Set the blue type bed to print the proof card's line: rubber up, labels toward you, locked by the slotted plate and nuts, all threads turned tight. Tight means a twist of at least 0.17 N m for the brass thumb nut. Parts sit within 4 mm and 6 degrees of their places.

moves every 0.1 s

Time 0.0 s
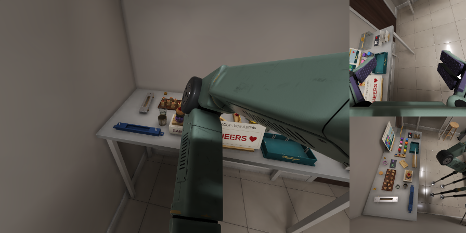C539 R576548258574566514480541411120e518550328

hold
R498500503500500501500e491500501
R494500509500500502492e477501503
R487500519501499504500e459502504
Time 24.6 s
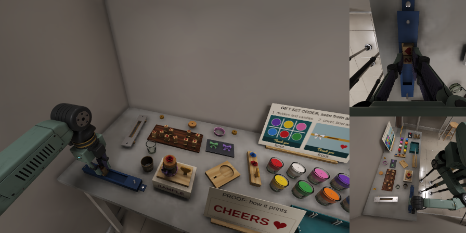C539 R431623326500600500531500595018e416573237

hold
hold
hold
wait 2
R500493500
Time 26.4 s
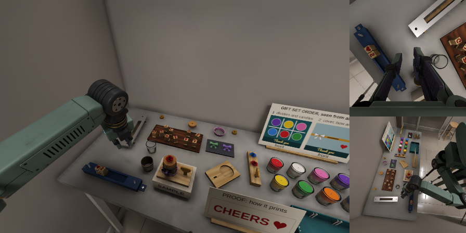C539 R452605342486596526579495561024e417564248

R523498517500519504500
R523499517500519504500
R523500517499518504500
R523500516499519504500
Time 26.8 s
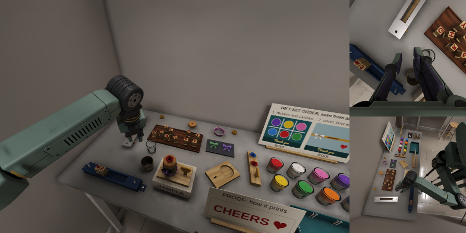C539 R462605349487595528593501538024e418562257

R523501516498518503500
R523501517498518503500
R524502517497519503500
R524503517496519503500
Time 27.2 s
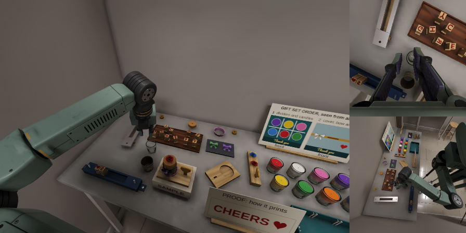C539 R471606356491596528599506511024e421562268

R525504517495518502500
R525506518494518501500
R524507518493518501500
R524509517491517500500
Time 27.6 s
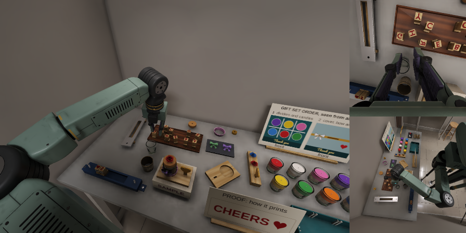C539 R482608363495598520598508484024e426562281

R524511516488515499500e518507537
R521513513487512498500e520510537
R517515511487509498500
R511516507491505498500
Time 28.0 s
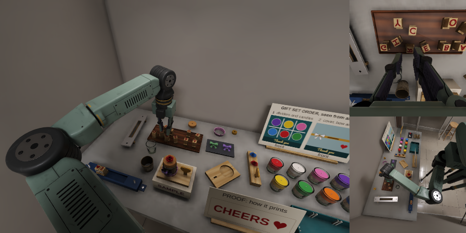C539 R490614369499600502595501468024e434565296

R505516503496502499500
R501510500
R500504500500500500500
R500500500
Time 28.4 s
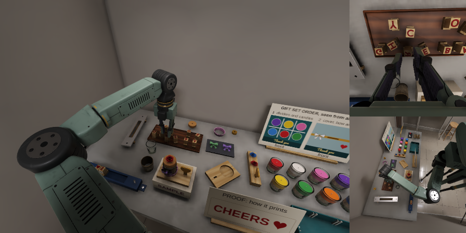C539 R490617369500600500594500467024e435567299

hold
hold
hold
R500507501500499500500
R500514501
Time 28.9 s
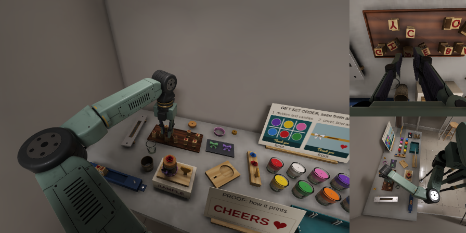C539 R490619369500600500595500468024e435567299

R500517501
R499515500
R500510500
hold
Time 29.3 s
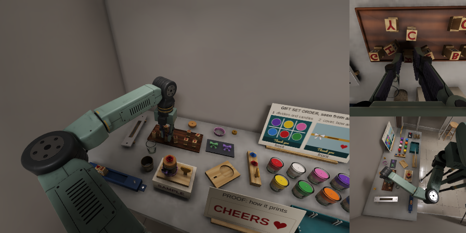C539 R490624369500600500595500468024e434570299

hold
R500499500500500500492
hold
hold
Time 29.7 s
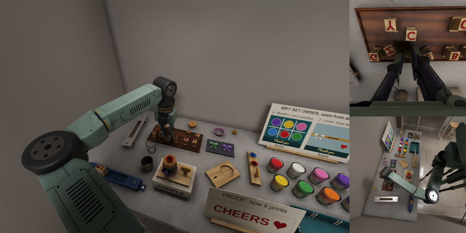C539 R490624369500600500595500468018e435570299

hold
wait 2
R500494500
R499485500
R498472498503498500500
